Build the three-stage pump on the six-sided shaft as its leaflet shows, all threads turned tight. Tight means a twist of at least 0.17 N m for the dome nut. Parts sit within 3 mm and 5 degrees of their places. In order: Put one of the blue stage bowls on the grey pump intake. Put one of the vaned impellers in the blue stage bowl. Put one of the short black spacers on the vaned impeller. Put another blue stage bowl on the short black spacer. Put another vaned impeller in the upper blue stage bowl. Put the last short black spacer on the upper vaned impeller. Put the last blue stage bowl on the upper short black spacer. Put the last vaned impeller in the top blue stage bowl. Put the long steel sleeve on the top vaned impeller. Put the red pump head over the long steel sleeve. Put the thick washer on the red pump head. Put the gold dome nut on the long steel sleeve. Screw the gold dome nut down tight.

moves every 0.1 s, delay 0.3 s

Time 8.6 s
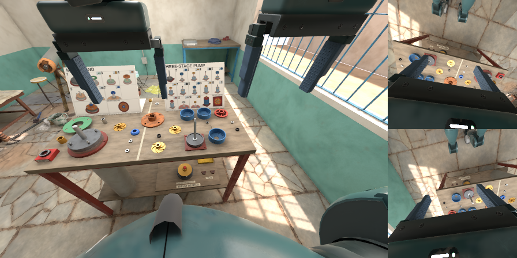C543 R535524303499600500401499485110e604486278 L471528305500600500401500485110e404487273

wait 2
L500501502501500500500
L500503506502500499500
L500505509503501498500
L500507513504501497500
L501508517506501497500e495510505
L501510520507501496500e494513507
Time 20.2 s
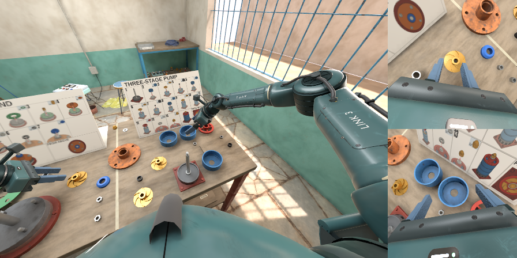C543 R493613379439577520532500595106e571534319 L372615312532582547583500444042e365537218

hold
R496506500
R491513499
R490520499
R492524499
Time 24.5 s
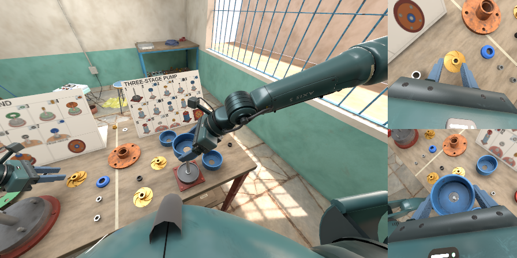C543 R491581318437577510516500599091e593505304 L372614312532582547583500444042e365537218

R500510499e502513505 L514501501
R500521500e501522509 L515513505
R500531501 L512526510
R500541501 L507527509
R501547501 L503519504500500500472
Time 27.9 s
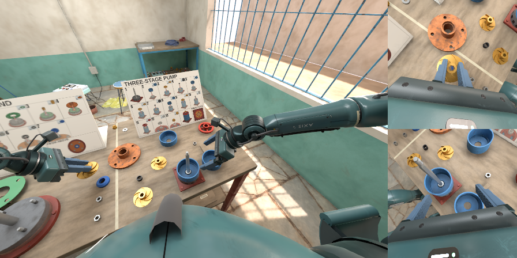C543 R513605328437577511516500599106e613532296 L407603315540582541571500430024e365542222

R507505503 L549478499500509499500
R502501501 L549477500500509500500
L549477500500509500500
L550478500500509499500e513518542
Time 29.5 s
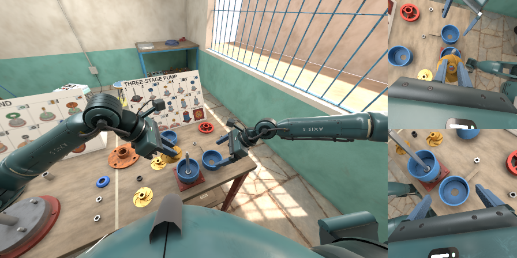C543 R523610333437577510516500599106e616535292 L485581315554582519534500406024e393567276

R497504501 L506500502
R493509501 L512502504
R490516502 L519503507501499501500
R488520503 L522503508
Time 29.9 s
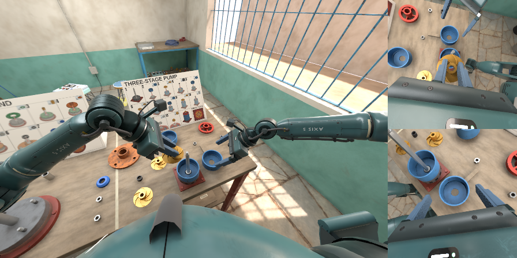C543 R523611333437577510516500599106e616535293 L486581315554582519534500406024e393567277

R491522502 L520505507500499500500
R495522501 L515507505
R498518500 L509511502
R499513500500500500476 L503514501
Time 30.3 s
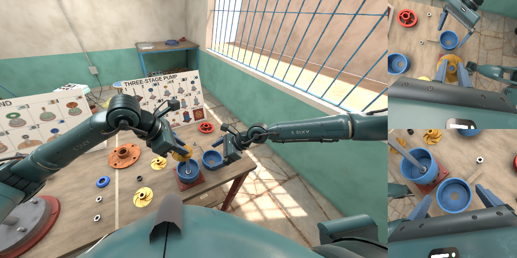C543 R518619334437577510516500599106e611539298 L495583318553582520535500406024e401568283

L500517500
R500502500 L499520500
L500528499
L500536499
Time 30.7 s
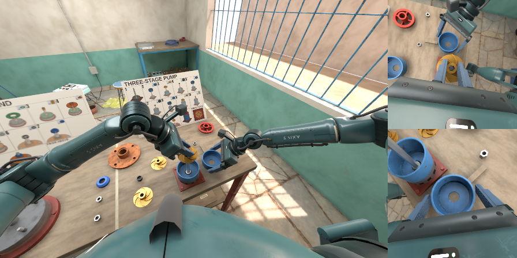C543 R518625334437577510516500599096e609542299 L497589319554582520535500406024e402571282

L500541499
L499542499
L500535499
L500527499
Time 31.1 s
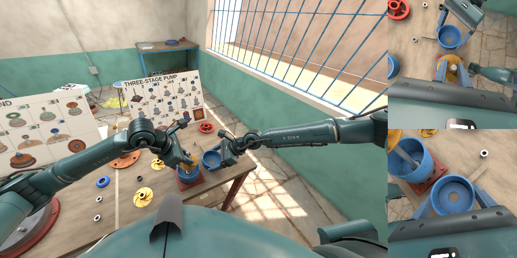C543 R518625334437577510516500599091e609542299 L497603319554582520535500406024e401578277

L500518499
L500511499499500500510
L500505499
hold
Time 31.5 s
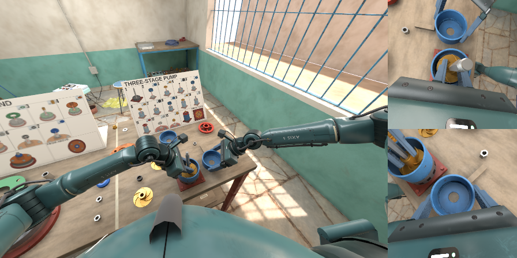C543 R518625334437577510516500599091e609542299 L497616319554582521535500406024e402582272

hold
hold
L500500501
hold
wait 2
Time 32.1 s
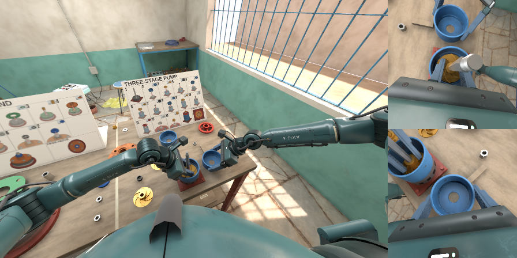C543 R518625334436577510516500599091e609542299 L497617319554582520535500406034e402583272

R500493500 L496494499
R501485500e503489498 L492487497
R504473500 L483476494
R509466498 L474471492
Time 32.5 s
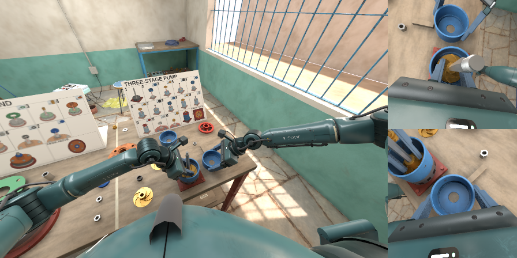C543 R518624333437577510516500599091e609541299 L497616318554582520535500406034e401582272

R512472497 L463482493501500499500
R511483498 L453497495501500498500
R506492499 L448506496501500497500
L448509496501500497500
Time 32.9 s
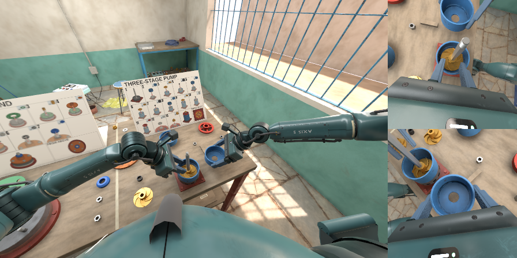C543 R521613333437577510516500599091e614536294 L486607316554581521535500406034e391577267

L448510496501500498500
L449510497501500498500
L451509497501500497500
L456508497
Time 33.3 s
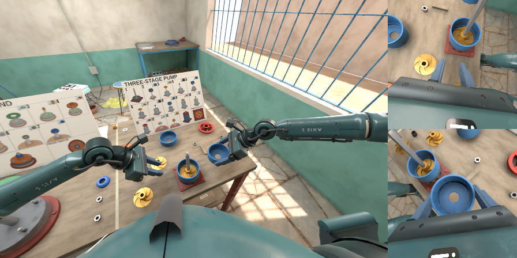C543 R523611333437577510516500599091e616536292 L463611314557579522535500407034e377569250

L467506498500500499500
L480503499
L491502499
L497501499500500500500
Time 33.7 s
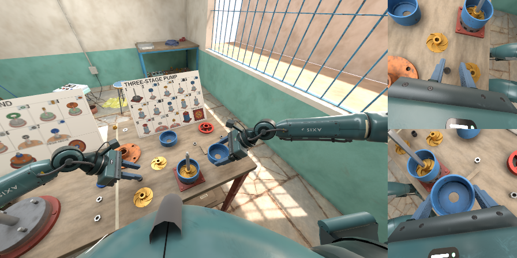C543 R523611333437577510516500599091e616536292 L444614313560577523536500407034e370562238

hold
hold
L503506501
L505513502
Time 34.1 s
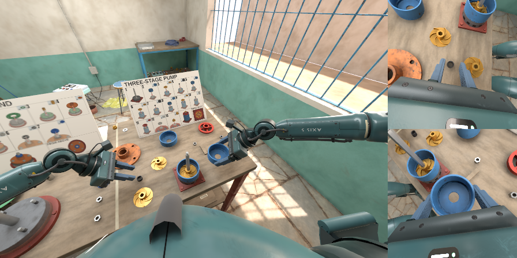C543 R523611333437577510516500599091e616536292 L442614313560577523536500407034e370561236

L507521502
L508525502
L506522502
L503516501
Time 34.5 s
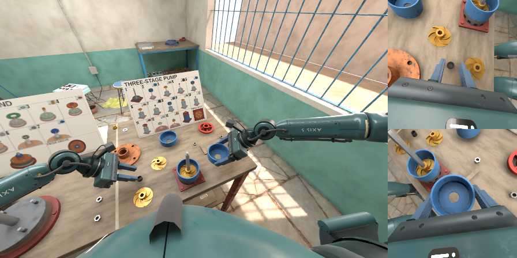C543 R523611333437577510516500599091e616536292 L444620314560577523536500407034e371564238

L501508500
L500503500
hold
L500500500500500500478
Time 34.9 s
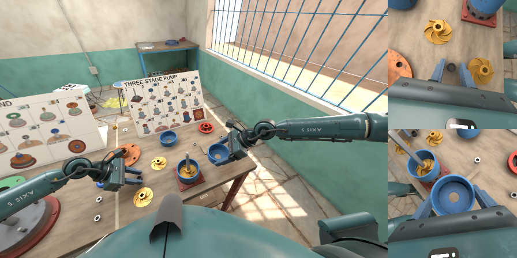C543 R523611333437577510516500599091e616536292 L446627314560577523536500407034e373568239

hold
L500499500
hold
hold
hold
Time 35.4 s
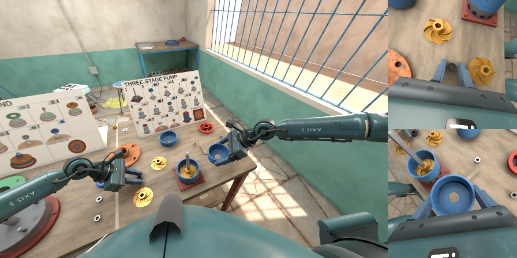C543 R523611333437577510516500599091e616536292 L446627314560577523536500407022e373568239

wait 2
L500493500
L500483500
L501469500
L504457500
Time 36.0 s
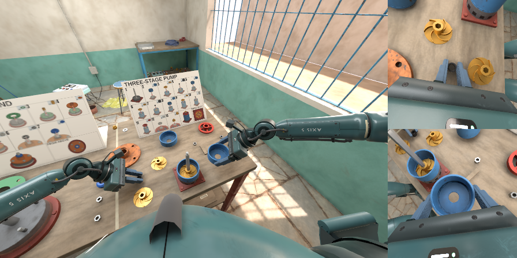C543 R523611333437577510516500599091e616536292 L446626314560577523536500407021e373567239

L514453501
L526455502
L536459503
L541463504
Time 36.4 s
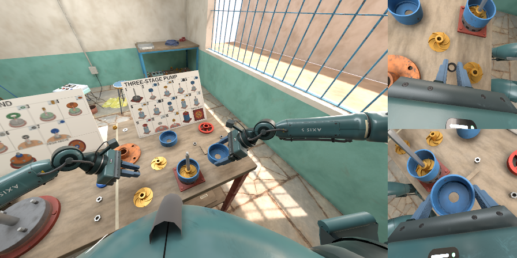C543 R523611333437577510516500599091e616536292 L448609314560577523536500407021e371562240

L543465504e516505539
L544467504e519502542
L547471504
L549477504
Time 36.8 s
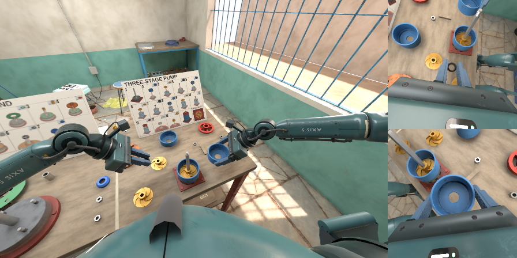C543 R523611333437577510516500599091e616536292 L465592316560577523536500407021e376564254

L549488504
L546498504
L535502503
L522503502
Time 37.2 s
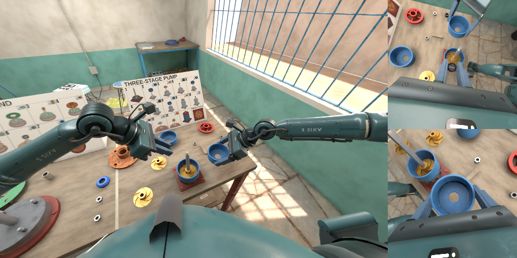C543 R523611333437577510516500599091e616536292 L486582318560577523535500406021e389566274

L510502500
hold
hold
L499500500
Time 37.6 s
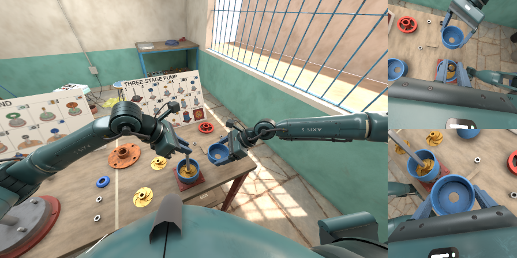C543 R523611333437577510516500599091e616536292 L497583318560577523536500407021e398568281

hold
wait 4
L499506500
L499511500
L500515500
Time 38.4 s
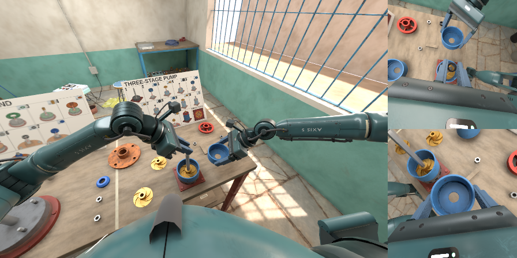C543 R523611333437577510516500599091e616536292 L497583318560577523536500407021e398568280

L500517500
L500520500
L499524499
L499533499
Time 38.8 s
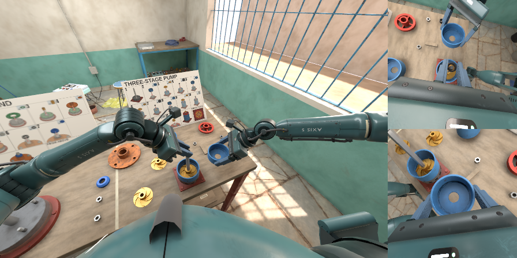C543 R523611333437577510516500599091e616536292 L497589319560577523535500407021e397570278

L500541500
L500541500
L500534500
L500523499
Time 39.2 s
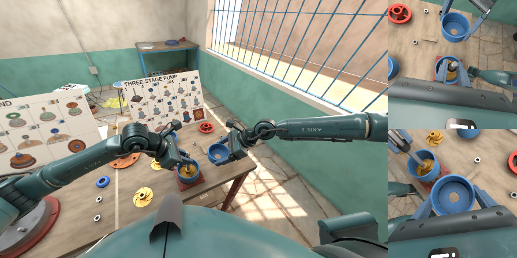C543 R523611333437577510516500599091e616536292 L497603319560577523535500406021e397577274

L500513499500500500511
hold
L499502500
hold
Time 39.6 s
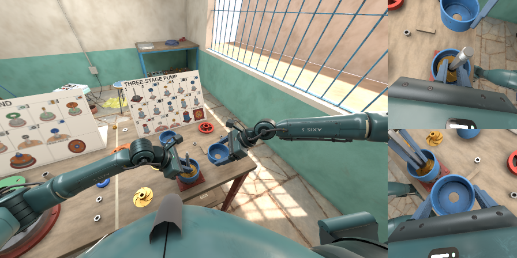C543 R523611333437577510516500599091e616536292 L497614319560576523535500406023e397581270

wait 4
L501499500
hold
hold
hold
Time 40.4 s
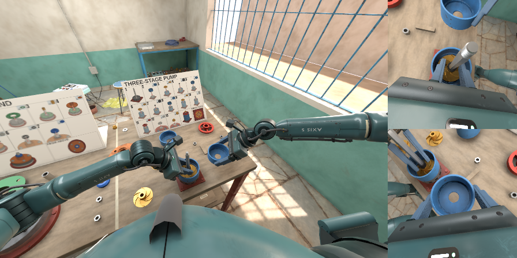C543 R523611333437577510516500599091e616536292 L496615319560577523536500407032e397581270

R499494499 L498494499
R497486498 L494488497500500500510
R493474497 L485483493500501500500
R490464495500499501500 L476482489500502500500
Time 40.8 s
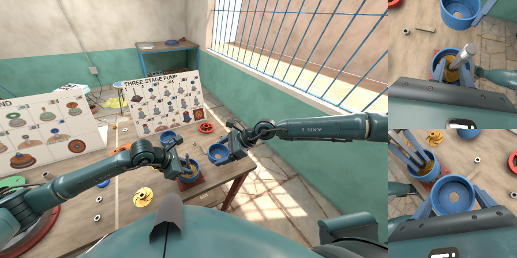C543 R523611332437577510516500599091e616535292 L496614318560577523536500407032e397580270

R488457494500498501500e501483497 L466489484500505500500
R487455494500497500500 L459499479500507500500
R481456491500497500500 L456504477500508500500
R474461488500497500500 L456505477500508500500
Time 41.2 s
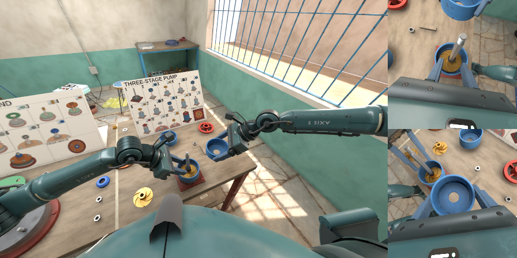C543 R519596331436576509514500599091e617530291 L486607314561577521532500405042e388575265

R466475485501498500500 L456505478500508500500
R460489482501498500500 L456505478500508500500
R459499481500498501500e469485525 L459504479500508500500
R464502483500498501500e469486522 L464503482500507500500
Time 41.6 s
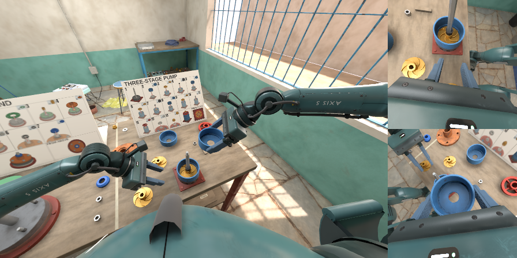C543 R508581326436577507510500599091e612523295 L467609304563577514521500402042e374566248

R475503488 L473503487499505500500
R485501493 L484502492
R493500497 L493501496500501500500
hold
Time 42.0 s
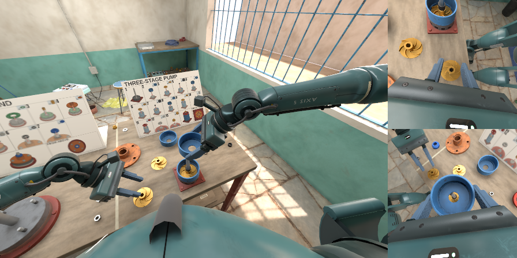C543 R493582318436577505507500600091e600517305 L452611296564576507511500401042e369556235

hold
hold
L500500500
hold
L500501500
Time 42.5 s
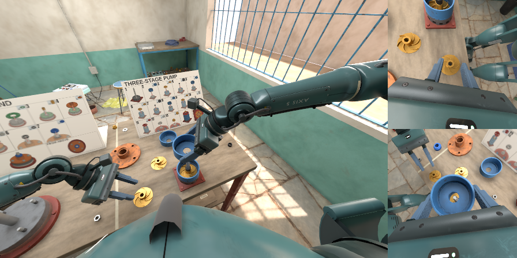C543 R491582317436577505507500600091e598517306 L450611295564576507510500401042e368555234

hold
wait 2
R500505500 L502506500
R500513500 L506513501
R500527500 L509521501
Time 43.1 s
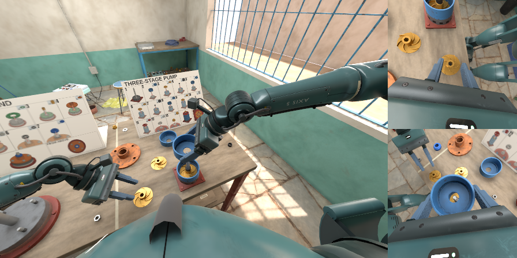C543 R491582317436577505507500600091e598517306 L450611295564576507510500401042e368555234

R501538501 L511527501
R501544500e492521509 L508524501
R500543500e491523509 L504517500500500500472e503506505
R500533500e494521506 L501509500
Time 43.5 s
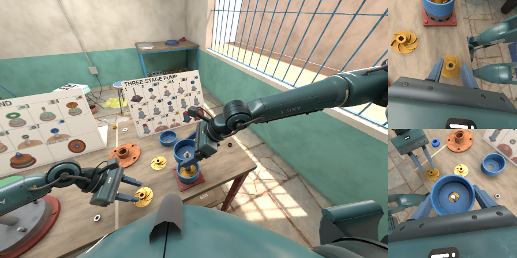C543 R491593318436577505507500600091e596522308 L453620296564576507510500401042e370561236

R501522500e497515503
R501514500e498510502 Le500500501
R500509499500500500511e499507501
R500504500e501504500
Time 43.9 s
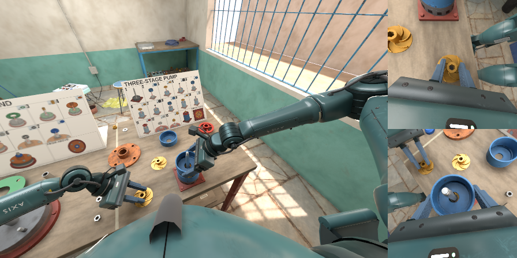C543 R491609318436577504507500600091e593531311 L454625296564576507510500401024e371563238

Re500501500
R501501500
hold
hold
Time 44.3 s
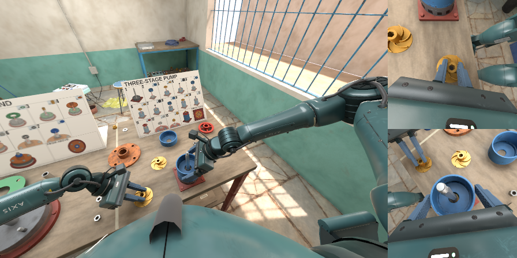C543 R491611318436576504507500600102e593533311 L454625296564576507510500401024e371563238

hold
R502493500 L500494500
R504485500 L500485500500499500500
R508472499e510478492 L500472500500496500500
R513465501500500500460e516472487 L501462502500493500500
R525476511500500500460 L503456510500491500500
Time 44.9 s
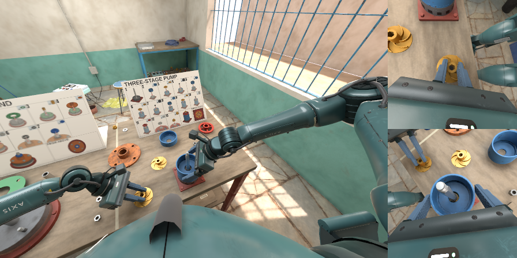C543 R492609318436577504507500600102e594531310 L454623296564576507511500401024e370561237

R535494522500499500460 L506456519500490500500
R540507528499499500460 L510461529500489500500
R541512530499499500460 L514466535500488500500
R541514530 L520468533500487500500
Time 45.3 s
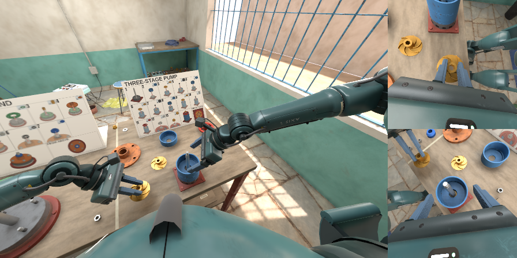C543 R500598321436577505508500600086e604525303 L455606299563577514522500402024e369556238

R541514530 L527468526501487500500
R541513530 L535470512501487499500
R541513531 L540474500500487499500
R540514531500500500500 L544481498500487500500
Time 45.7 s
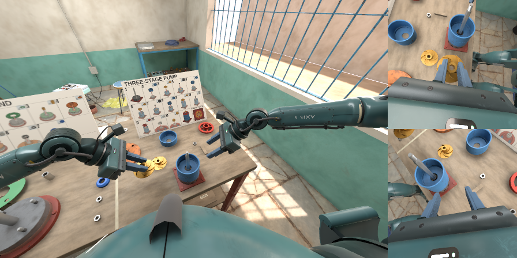C543 R518603335436577504507500600050e613533295 L462591312559577525539500408024e374559252

R540514530 L546486502500488500500
R538513529 L544493508500490499500
R534511526 L539499512500492499500
R525508519 L527502511500494500500
